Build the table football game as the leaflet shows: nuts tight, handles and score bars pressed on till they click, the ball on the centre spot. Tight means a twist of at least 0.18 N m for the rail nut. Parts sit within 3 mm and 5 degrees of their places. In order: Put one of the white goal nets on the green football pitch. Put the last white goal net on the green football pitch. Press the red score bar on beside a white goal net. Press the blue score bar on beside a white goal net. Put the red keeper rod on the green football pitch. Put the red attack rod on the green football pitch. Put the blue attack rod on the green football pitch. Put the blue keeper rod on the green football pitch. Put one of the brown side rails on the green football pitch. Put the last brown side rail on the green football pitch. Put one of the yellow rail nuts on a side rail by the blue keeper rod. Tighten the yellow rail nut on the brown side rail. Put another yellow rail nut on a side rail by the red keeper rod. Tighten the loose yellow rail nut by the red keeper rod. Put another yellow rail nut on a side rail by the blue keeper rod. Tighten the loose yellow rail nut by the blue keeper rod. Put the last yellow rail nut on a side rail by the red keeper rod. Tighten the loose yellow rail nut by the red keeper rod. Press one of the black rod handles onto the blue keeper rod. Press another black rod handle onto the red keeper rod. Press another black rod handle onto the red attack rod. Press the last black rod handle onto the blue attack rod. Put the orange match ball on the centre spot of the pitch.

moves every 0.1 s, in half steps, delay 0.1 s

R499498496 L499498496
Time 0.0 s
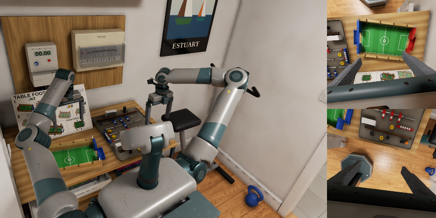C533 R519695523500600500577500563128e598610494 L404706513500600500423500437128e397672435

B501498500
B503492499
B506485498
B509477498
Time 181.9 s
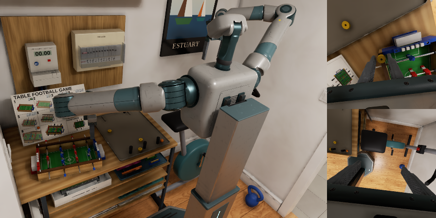C533 R599636632500600500582500557128e675551597 L427749542500600500539500408035e422647465

L502500498500398500500
L502500498500442500500
hold
hold
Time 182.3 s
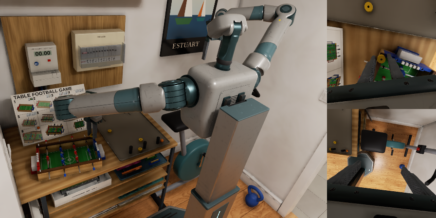C533 R599636632500600500582500557128e675551597 L427750542500600499581499441035e423649464

hold
L502498500500500500465
hold
hold
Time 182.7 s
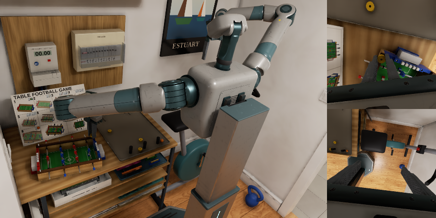C533 R599636632500600500582500557128e675551597 L427750542500600499581499442023e423649464

hold
L502498498500504500500
L502498498502540500500e497492507
L502498498502586500500
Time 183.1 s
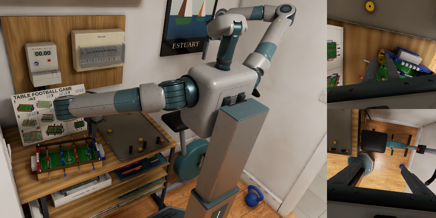C533 R599636632500600500582500557128e675551597 L427750542500600500580499441023e423649464

L502498498500620500500
L502498498500636500500e498488510
L502498498502642500500
L502498498502644500500
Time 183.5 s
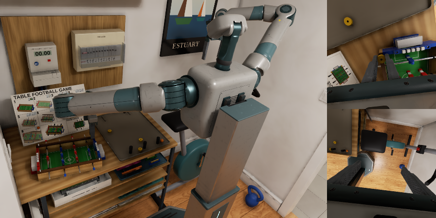C533 R599636632500600500582500557128e675552596 L427750542500600499528499404023e422647465

L502498498502644500500e497488509
L502498498502644500500
L502498498502644500500e496482513
L502498498502644500500
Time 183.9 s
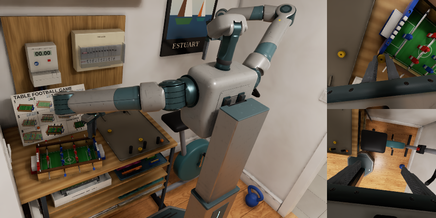C533 R599636632500600500582500557128e675551597 L427750542500600500458500409023e422645466

L502498498500644500500
L502498498500644500500
L502498498500644500500e498486510
L502498498500644500500
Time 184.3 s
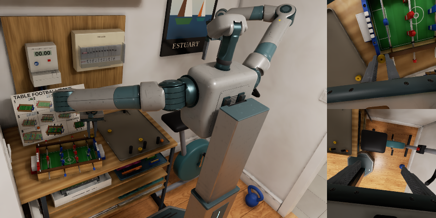C533 R599636632500600500582500557128e675552597 L427750543500600500403500478023e421642467

L502498498500644500500
L502498498500644500500
L502498498500644500500e498486514
L502498498500644500500
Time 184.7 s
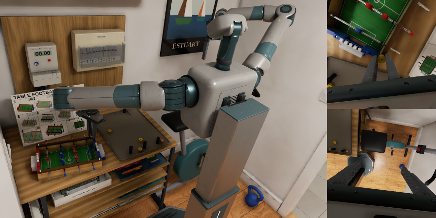C533 R599636632500600500582500557128e675552596 L427750543500600500412500547023e421641468

L502498498500644500500
L502498498500644500500
L500498498500644500500
L500498498500644500500e500490510
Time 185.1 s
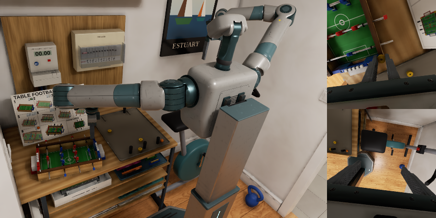C533 R599636632500600500582500557128e675552596 L427750542500600500484500599023e420638469

L500498498500644500500
L500498498500644500500e498484516
L500498498500644500500
L500498498500638500500
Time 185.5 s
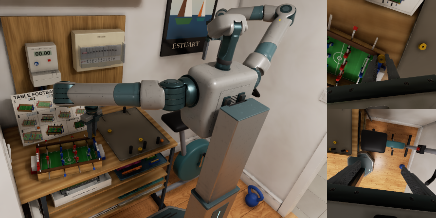C533 R599636632500600500582500557128e675551597 L427750542500600500561500579023e420637471

L502498498500602500500
L502498498500558500500
L502498498500524500500
hold
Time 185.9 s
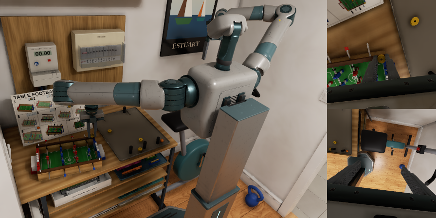C533 R599636632500600500582500557128e675552596 L427750542500600500593500537023e420635471

hold
hold
hold
hold
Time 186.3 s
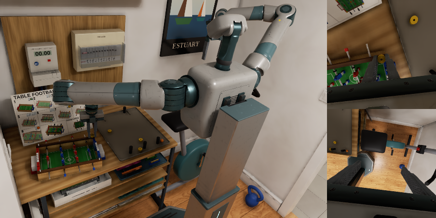C533 R599636632500600500582500557128e675552596 L427750542500600500594500535023e420635472

L502498498500500500514
L502498498500500500512
hold
hold
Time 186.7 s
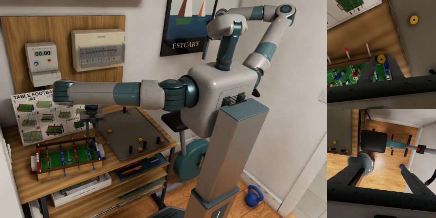C533 R599636632500600500582500557128e675552596 L427750542500600500594500535035e420635471

L500498500500480500500
L500498500500438500500
L500498500500396500500e502508498
L502498498500370500500
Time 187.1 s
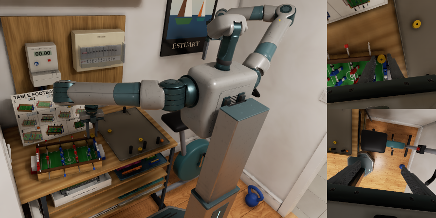C533 R599636632500600500582500557128e675552596 L427750542500600500585500552035e420636471

L502496498500360500500e502508498
L502498498500356500500
L502498500500356500500
L502498498500356500500e502512498
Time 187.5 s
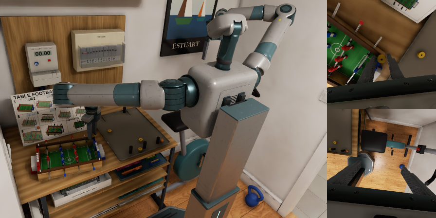C533 R599636632500600500582500557128e675551597 L427750542500600500524500597035e420637470

L502498500500356500500
L502498498500356500500
L502498498500356500500e502512500
L500498498498356500500
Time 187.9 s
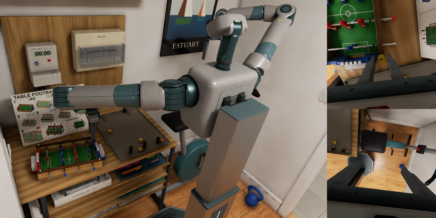C533 R599636632500600500582500557128e675551597 L427750543500600500445500584035e421639469

L500498498498356500500
L502498498500356500500e502512500
L502498498500356500500
L502498498500356500500
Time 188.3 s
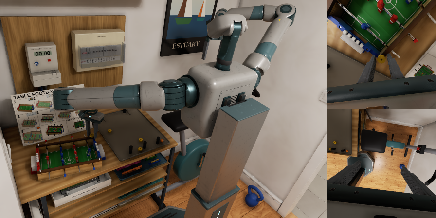C533 R599636632500600500582500557128e675551597 L427750542500600500402500518035e421641468

L502498498500356500500
L502498498500356500500e502510502
L500498500500358500500
L500498500500358500500
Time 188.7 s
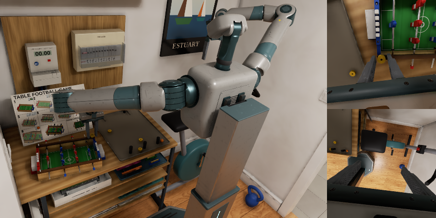C533 R599636632500600500582500557128e675552597 L427750542500600500420500440035e421643467

L502500500500356500500
L502500498500356500500e504514497
L502498498500356500500
L502498498500356500500
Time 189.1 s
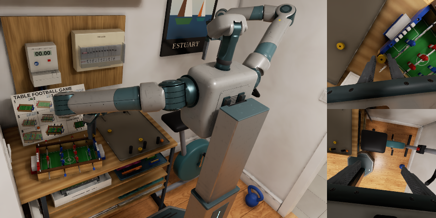C533 R599636632500600500582500557128e675551597 L427750542500600500488500401035e422645466

L502498498500356500500
L502498498500356500500e504514497
L500498498500378500500
L502500498500420500500
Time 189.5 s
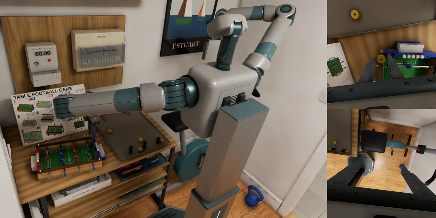C533 R599636632500600500582500557128e675551597 L427750542500600500564500423035e422648465

hold
hold
hold
hold
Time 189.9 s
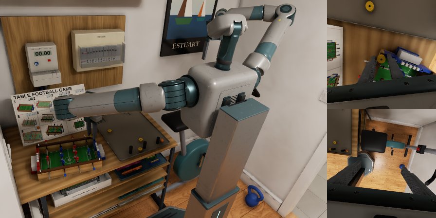C533 R599636632500600500582500557128e675551597 L427750542500600500581500442035e423648464

L502498500500500500465
hold
hold
hold
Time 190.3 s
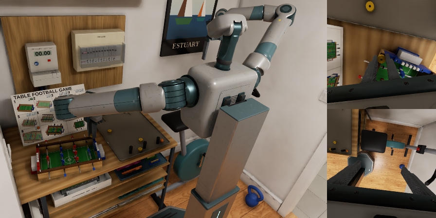C533 R599636632500600500582500557128e675551597 L427750542500600500581500442025e423648464

L502498498500520500500
L502498498500562500500
L502498498500604500500e497490509
L502498498500630500500
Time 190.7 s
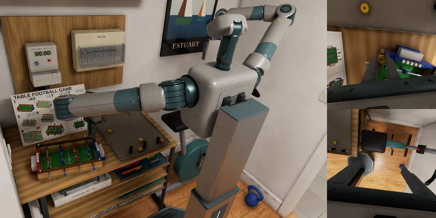C533 R599636632500600500582500557128e675551597 L427750542500600500569500428025e423648464

L502498498500640500500
L502498498502642500500e496484513
L502498498502644500500
L502498498502644500500
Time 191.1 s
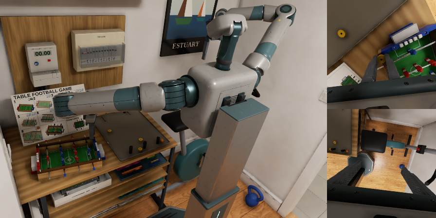C533 R599636632500600500582500557128e675551597 L427750542500600500498500400025e422646466

L502498498500644500500
L502498498500644500500e498488512
L502498498500644500500
L502498498500644500500
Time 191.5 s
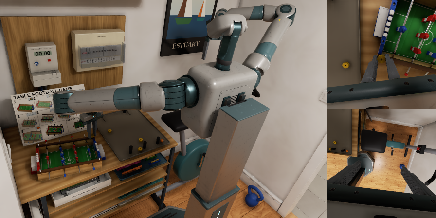C533 R599636632500600500582500557128e675552596 L427750543500600500433500426025e422644467

L502498498500644500500e498488510
L502498498500644500500
L502498498500644500500
L502498498500644500500e498486512
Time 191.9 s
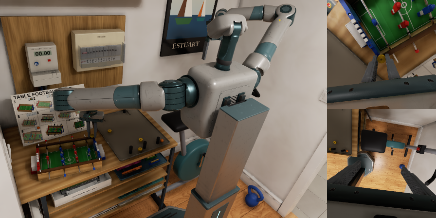C533 R599636632500600500582500557128e675552597 L427750543500600500400500508025e421642468

L502498498500644500500
L502498498500644500500
L500496498500644500500
L500496498500644500500e498486514
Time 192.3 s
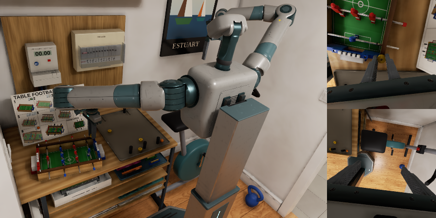C533 R599636632500600500582500557128e675552596 L427750543500600500438500578025e421640469

L500496498500644500500
L500496498500644500500
L500496498500644500500
L500496498500644500500e500490510
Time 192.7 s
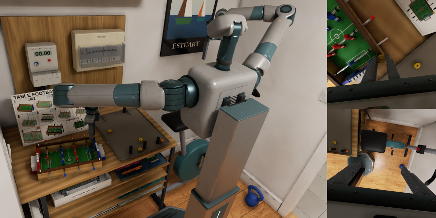C533 R599636632500600500582500557128e675552596 L427750542500600500514500599025e420638470

L500496498500644500500
L500496498500644500500e500488512
L500496498500622500500
L500496498500580500500
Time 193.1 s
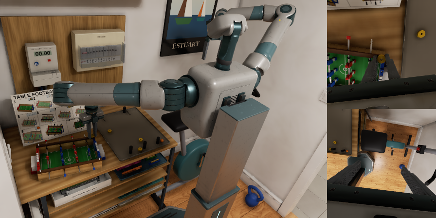C533 R599636632500600500582500557128e675551597 L427750542500600500582500558025e420636471

hold
L500496498500514500500
hold
hold
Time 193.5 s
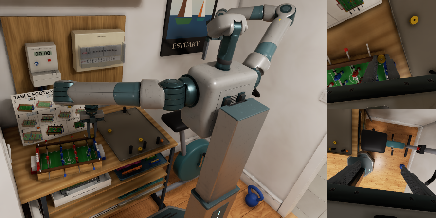C533 R599636632500600500582500557128e675551597 L427750542500600500593500536025e420636472

hold
hold
hold
L500496498500500500514
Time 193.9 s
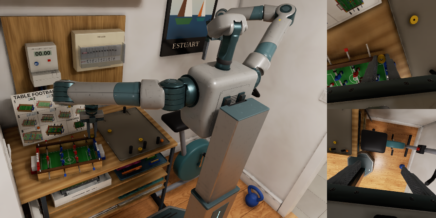C533 R599636632500600500582500557128e675551597 L427750542500600500594500535025e420636472

L500496498500500500510
L502498498500496500500
L502498500500462500500
L502498500500420500500e501504504
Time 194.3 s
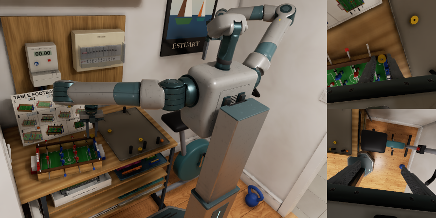C533 R599636632500600500582500557128e675551597 L427750542500600500593500537035e420635471

L502498500500384500500
L502498498500366500500
L502498498500358500500e501512496
L501500496500356500500
